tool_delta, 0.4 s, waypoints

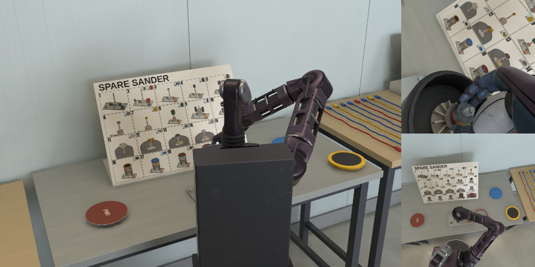R 48 800 1543, 1 100 0, -79 1 62, 27, tips 13 20 104, 20 59 105, 6 60 105, -8 35 48, -18 35 44. Base. Camera 952, -1 42 91, 100 4 0

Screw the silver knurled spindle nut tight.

R500501499499500427499t500500500i500500500m500500500r500499505l501498503 B500500500
